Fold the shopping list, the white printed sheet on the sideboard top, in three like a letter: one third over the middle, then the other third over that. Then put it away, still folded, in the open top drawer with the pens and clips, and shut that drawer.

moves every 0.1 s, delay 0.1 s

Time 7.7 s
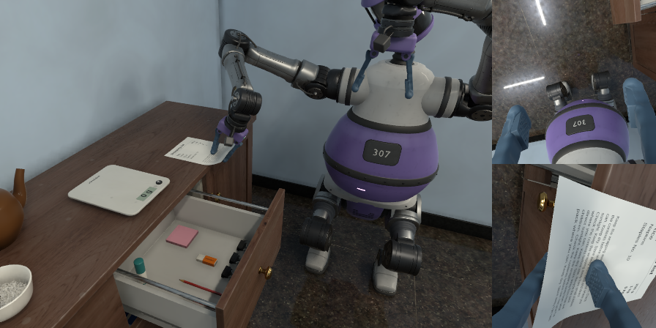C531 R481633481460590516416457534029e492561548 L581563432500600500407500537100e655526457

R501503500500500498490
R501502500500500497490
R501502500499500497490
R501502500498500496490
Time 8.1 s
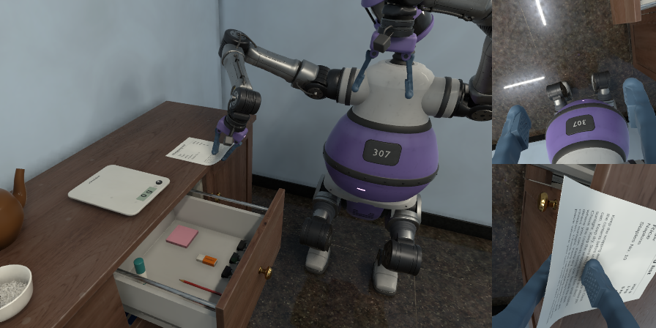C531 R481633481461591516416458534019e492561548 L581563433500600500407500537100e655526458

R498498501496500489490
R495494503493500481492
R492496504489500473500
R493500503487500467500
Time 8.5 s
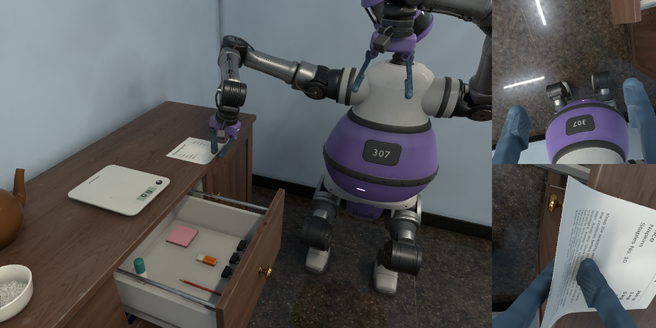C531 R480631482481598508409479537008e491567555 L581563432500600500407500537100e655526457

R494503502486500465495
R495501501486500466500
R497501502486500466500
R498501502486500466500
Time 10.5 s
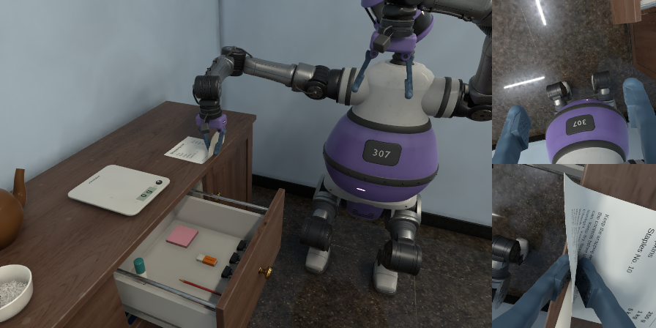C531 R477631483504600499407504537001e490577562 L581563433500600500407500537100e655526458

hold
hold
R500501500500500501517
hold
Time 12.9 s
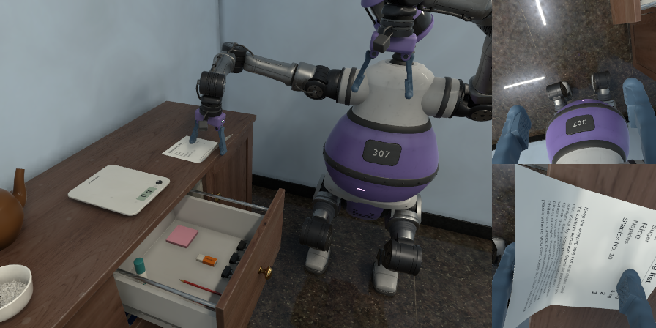C531 R471628485488599506410487541100e490573561 L581563432500600500407500537100e655526458

R496506502492500483500
R498506501494500486500
R499503500496500492500
R500502500
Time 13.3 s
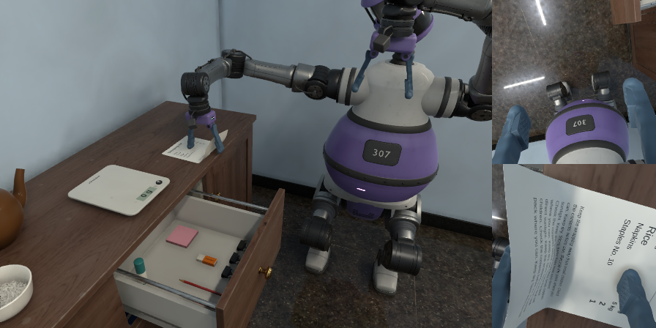C531 R470630486510599495409511541100e490580564 L581563432500600500407500537100e655526457

R500503500500500499500
hold
R499502501499500497490
R494498504494500485490
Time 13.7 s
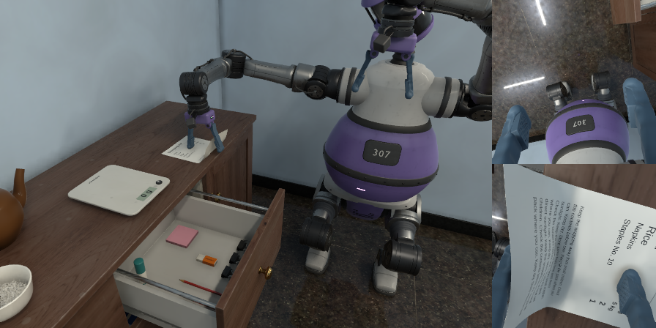C531 R470630486511599495409512541100e490580564 L582563432500600500407500537100e655526457

R488495506489500474490
R486500507491500480490
R487508506497500492490
R491511504500500497490
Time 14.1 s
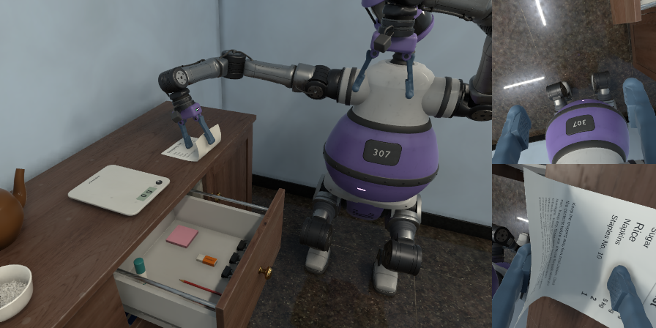C531 R465627488535592483416538538076e490581564 L582563433500600500407500537100e655526457

R495512504500500498490
R499511502503500504490
R500512501507501511490
R502511500507500514490
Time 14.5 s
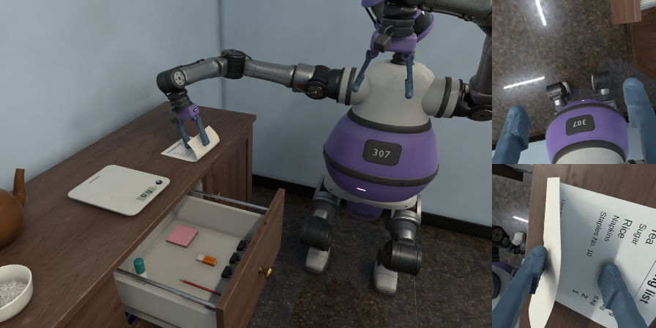C531 R463628489529595486414532539055e489580564 L582563433500600500407500537100e655526457

R502510500507500514490
R501507500504500508490
R501505501502500502490
R501504501500500500497
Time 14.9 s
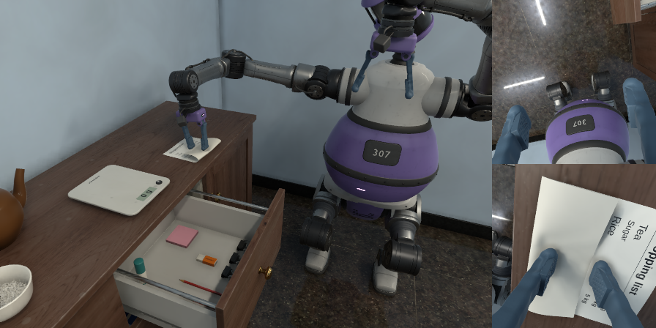C531 R463630489513599494410515541035e490581565 L581563432500600500407500537100e655526457

hold
R501503500500500499497
hold
hold
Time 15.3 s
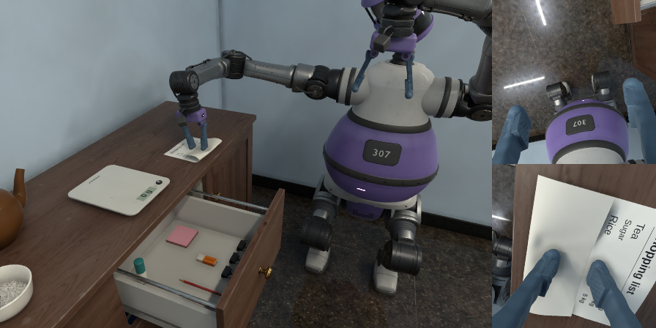C531 R464630489513599494410515541031e490581565 L581563432500600500407500537100e655526457

R500503500501500501523
R499502501502500502500
R499502501501500502500
R500503500501500502500
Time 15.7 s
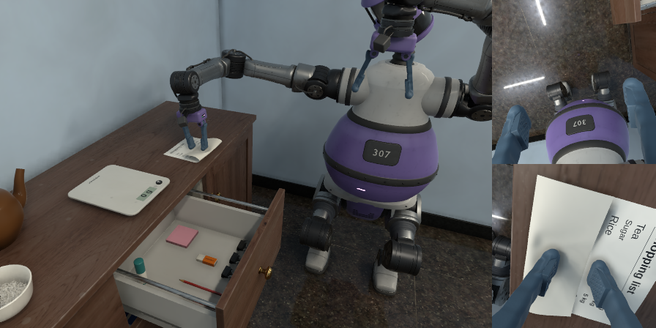C531 R463630489511599495410512541040e490580565 L581563432500600500407500537100e655526457

R500505500502500504500
R500505500503500506500
R500506501504500507500
R499506501504500508500e499502498
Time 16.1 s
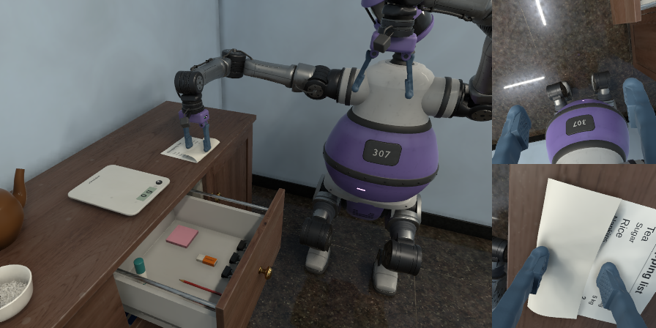C531 R463630489504600498409505541054e490580565 L581563432500600500407500537100e655526457

R499505500503500506500
R500504500
hold
hold
hold
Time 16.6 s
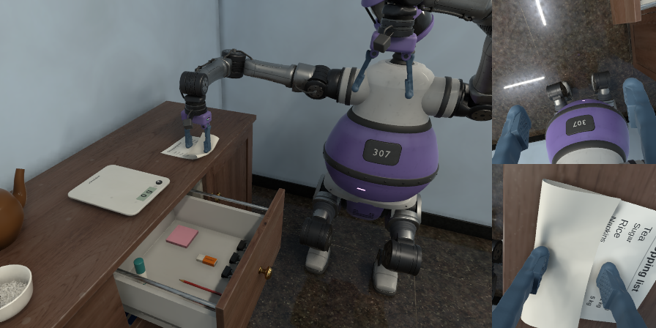C531 R463630489498600501409498541054e490580564 L582563433500600500407500537100e655526457

R500493500
R499482499
R494474487500500500500
R489476477499500498500
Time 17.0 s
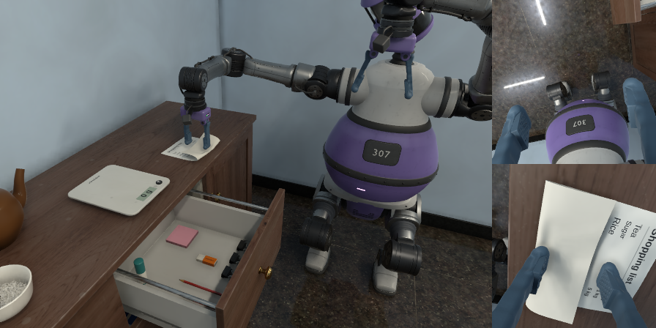C531 R463626488498600501409498541054e490578564 L581563432500600500407500537100e655526457

R492486482
R497496494
hold
hold
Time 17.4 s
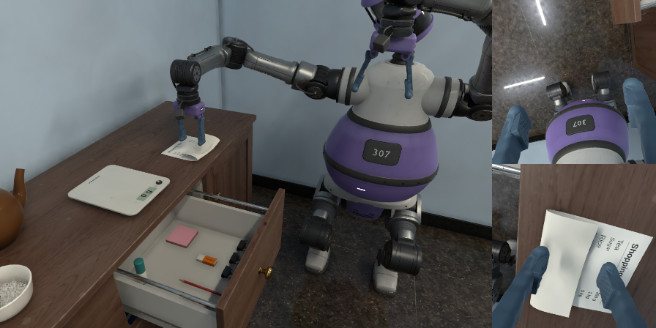C531 R460620482500600500409500541054e490568556 L581563433500600500407500537100e655526457

hold
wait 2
R497503490500501500500
R494507482
R495516486501500502500
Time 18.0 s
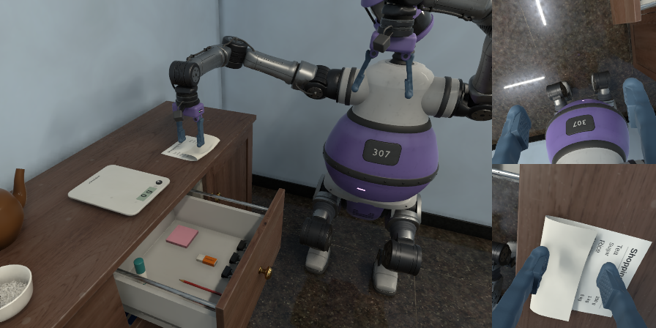C531 R459621479500600500409500542054e490567554 L581563433500600500407500537100e655526457

R497523496501500503500
R499522500
R501515500500500501500
R501495500
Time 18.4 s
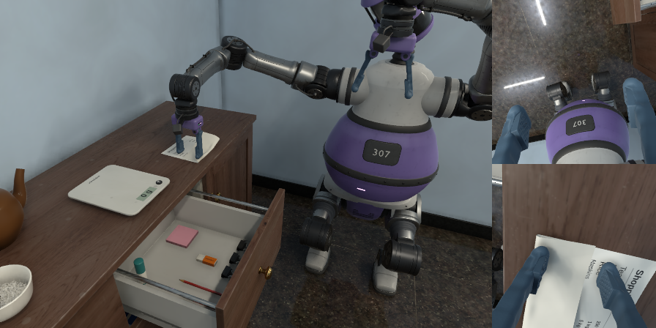C531 R458630477497600501409497542054e490567550 L581563432500600500407500537100e655526457

R503478503500498500500
R510479519500486499500
R519489536500473498500
R523495543500466497500
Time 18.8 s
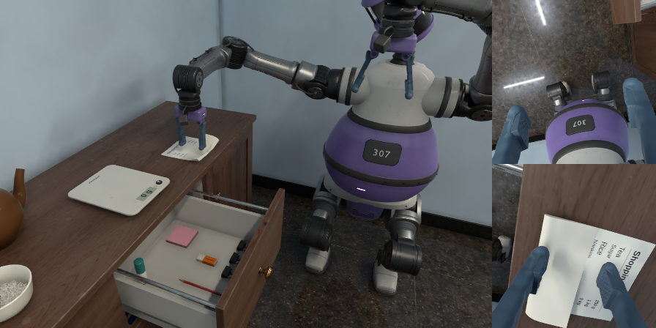C531 R461623483497600501404497529054e490568555 L581563432500600500407500537100e655526457

R522499540500467498500
R513510525500480499500
R504522510501493499500
R501524502
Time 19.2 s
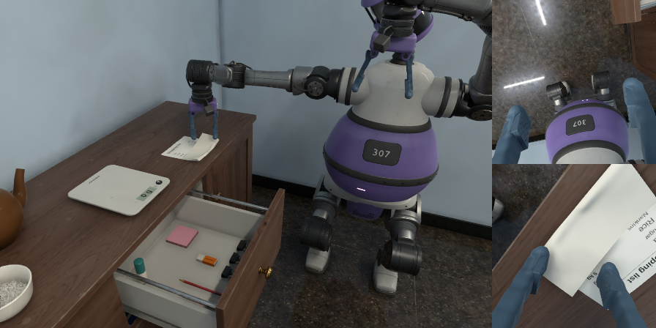C531 R468625496499600499400499492054e490594569 L581563433500600500407500537100e655526457

R501519500
R501510500
R501504499500502500500
R504504494500511500500
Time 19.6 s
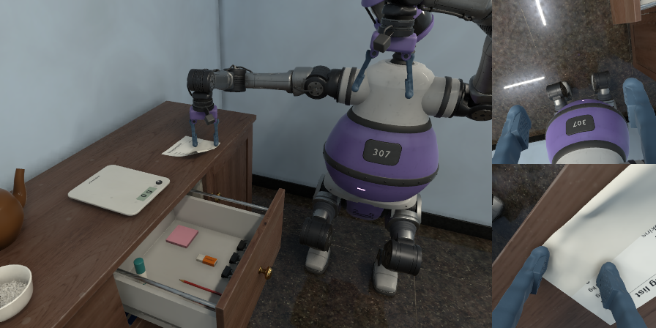C531 R469631496500600500400500492054e491598570 L582563433500600500407500537100e655526457

R507504488500522500500
R510504481500535500500
R511504476500546500500e498457488
R508504474500551500500e499458481
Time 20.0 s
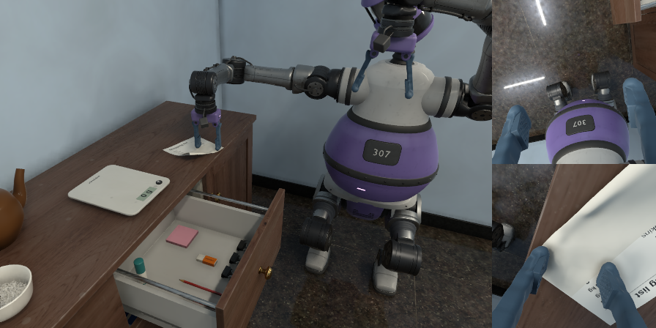C531 R472631490500600500405500531054e490588568 L581563433500600500407500537100e655526457

R504504474500552500500
R500504476500552500500
R497504479500552500500
R494504482499552500500
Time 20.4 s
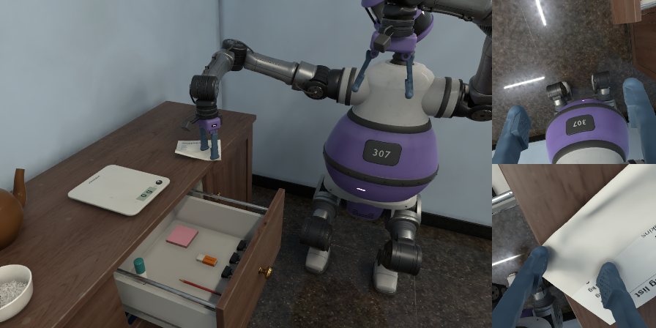C531 R474631480500600501453500588054e490571559 L582563433500600500407500537100e655526457

R491504485500552501500
R490504489500552500500
R490504493500552500500
R490504498500552500500
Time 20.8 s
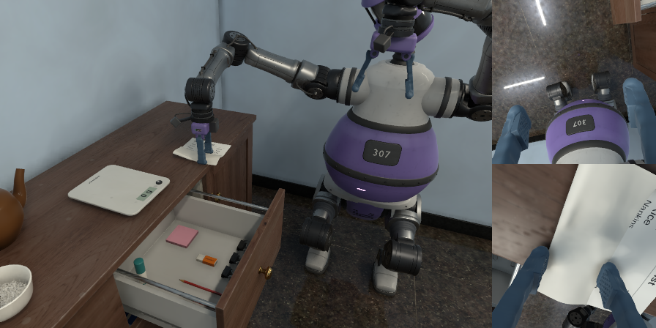C531 R470631474500600500528500596054e491563551 L582563432500600500407500537100e655526457

R491504501500552500500
R493504505500552500500e500500504
R495504508499550501500e500501508
R498504509500542500500
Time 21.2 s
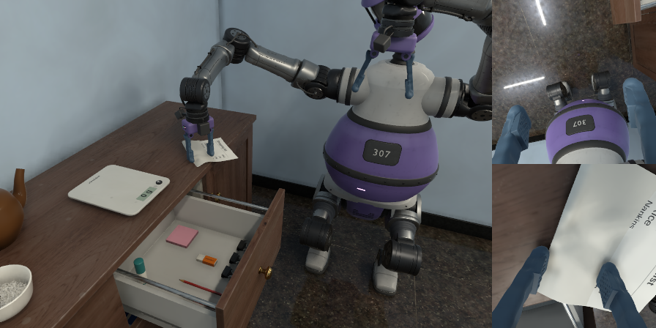C531 R467631475500600500587500550054e492561549 L581563432500600500407500537100e655526457

R500504507500530500500
R500504504500516500500
R500504502500506500500
hold
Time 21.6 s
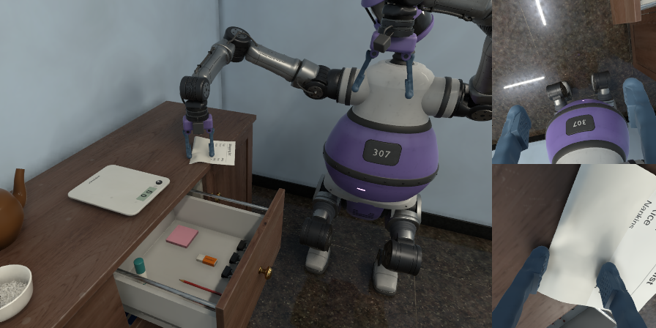C531 R467631477500600500599500515054e493560551 L582563433500600500407500537100e655526457

hold
R500498500
R500491500
R500477500
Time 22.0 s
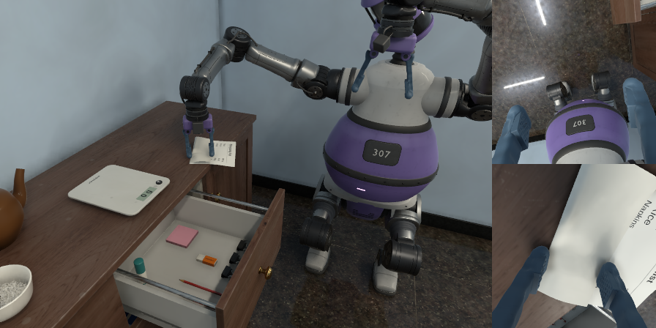C531 R467630478500600500599499514054e493560552 L581563432500600500407500537100e655526457

R501468500
R501478500
R500493500
hold
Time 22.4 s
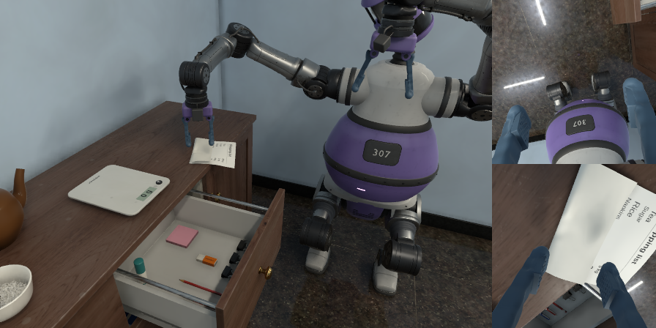C531 R467620478500600500599500514054e494557552 L581563432500600500407500537100e655526457

hold
R500500504500479500475
R500501509500458500500
R501501511500451499500
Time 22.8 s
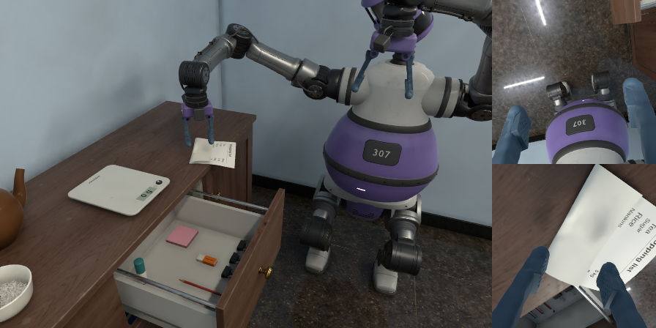C531 R467620479500600500594500535050e494558553 L581563432500600500407500537100e655526457

R501500510501450499500
R500501510501450499500
R500501511502450499500
R501502511503450500500
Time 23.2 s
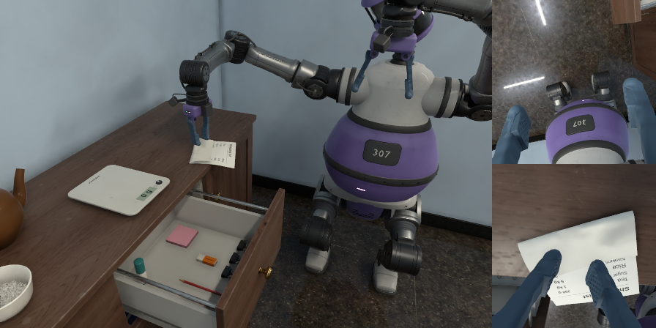C531 R467621484501600502544498590029e492563558 L581563432500600500407500537100e655526457

R501501510503450500500
R500501511503451500500
R500502511503451501500
R500502511503450501500
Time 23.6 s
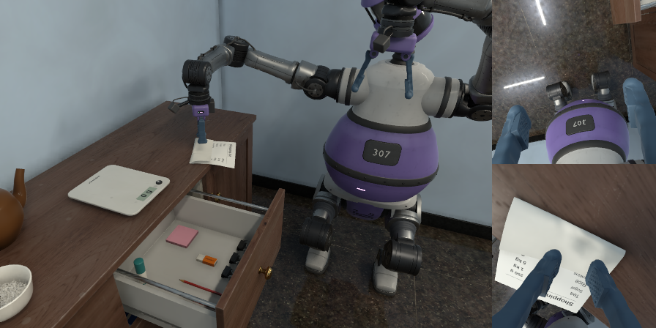C531 R467621488498600505471494596029e492568562 L581563432500600500407500537100e655526457

R500502510504450502500
R500503510504451503500
R499503511503451504500
R499503510502451505500
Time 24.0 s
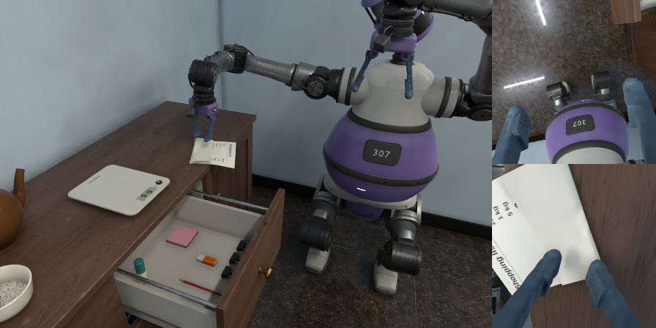C531 R467622493489599506414488550029e491576566 L581563432500600500407500537100e655526457

R500504508502454505500e500568504
R500510505502472507500e503548501
R500516503502491509500e504525504
R500516501e503510505
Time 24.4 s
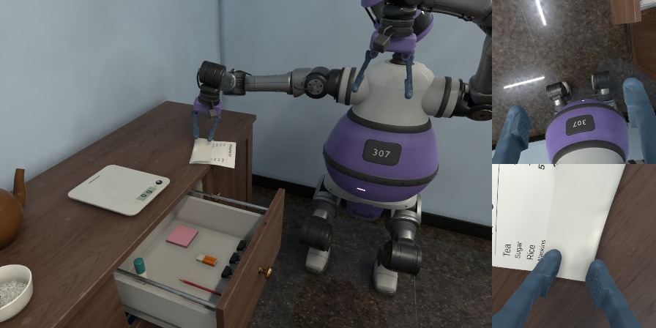C531 R467625496478598499402478499029e491601569 L581563432500600500407500537100e655526457

R500514500500500498500e502501505
R500510500500500489500e499490501
R500506500500500483500
R500507500500500483500
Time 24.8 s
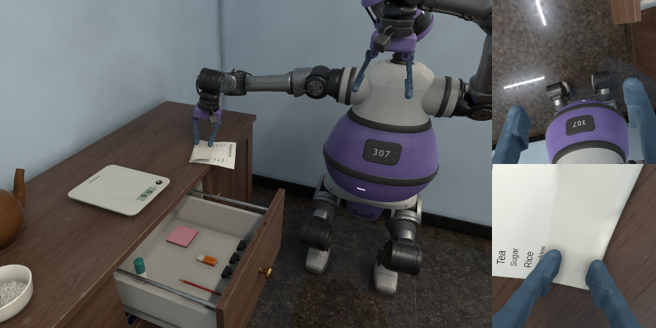C531 R467630496486599500401486499029e492602570 L582563433500600500407500537100e655526457

R501506500500501488500
R503505501500506494500
R505505502500511497500
R509504503500518499500
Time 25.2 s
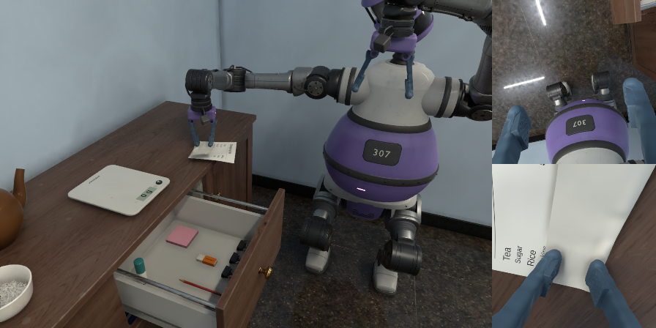C531 R467631496500600500400500505029e491598570 L581563432500600500407500537100e655526457

R512504503501523499500
R512504502501520499500
R509504501500515499500
R505504501500509499500
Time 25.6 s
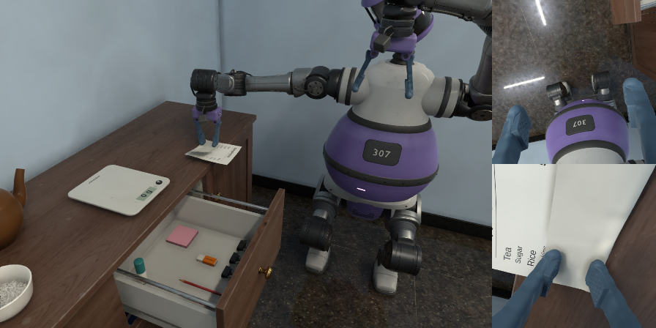C531 R472631497500600500405500532029e491602570 L581563432500600500407500537100e655526457

hold
hold
R501497500
R501488499
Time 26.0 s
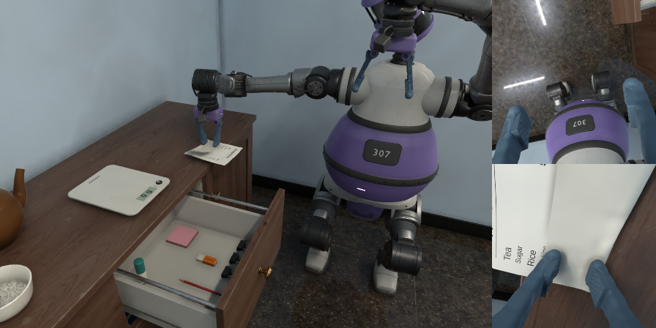C531 R472631497500600500407500537029e492603570 L581563432500600500407500537100e655526457

R502479494
R503475489
R502484491
R501494497
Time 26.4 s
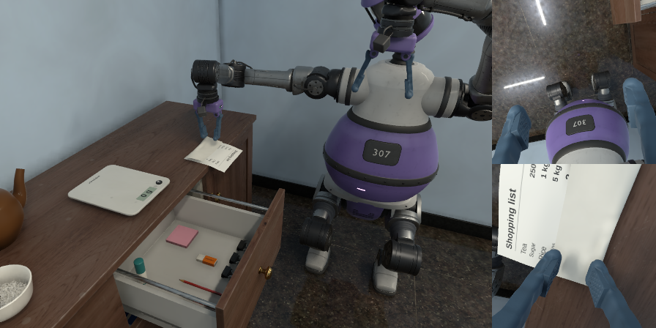C531 R473622494500600500407500537029e490592569 L581563432500600500407500537100e655526457

hold
hold
hold
hold
hold
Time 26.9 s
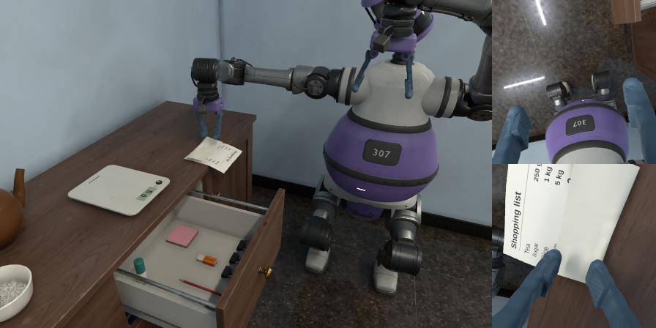C531 R473622494501600500407501537029e490590569 L581563432500600500407500537100e655526457

hold
R518500483504500510500e501457492
R537500466508500521500e505415471
R544501462511500526500e511409448
R539504466511500526500
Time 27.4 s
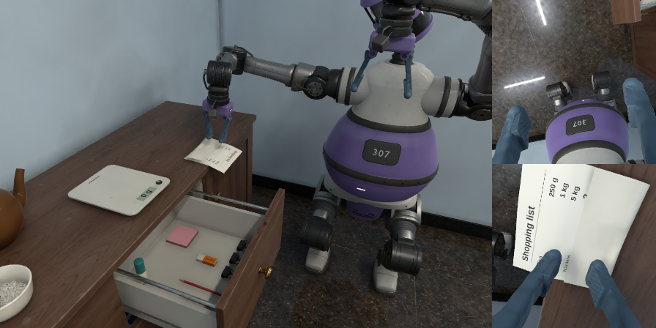C531 R481622487485599506408484537029e491571563 L581563433500600500407500537100e655526457

R531506475511500527500
R523506485511499528500e525463430
R515509492511499529500e517489434
R510514495511500529500e513507434
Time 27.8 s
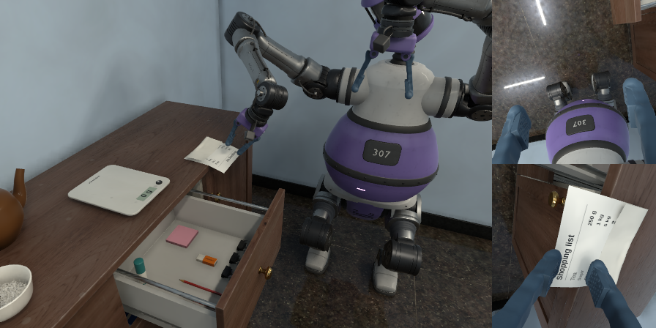C531 R495623476447582522424442530029e501545533 L582563432500600500407500537100e655526457

R504521498510500525500e514514439
R497528501508499521500e511521449
R484521507505500513500e500519477
R471509512502500505500e489509509
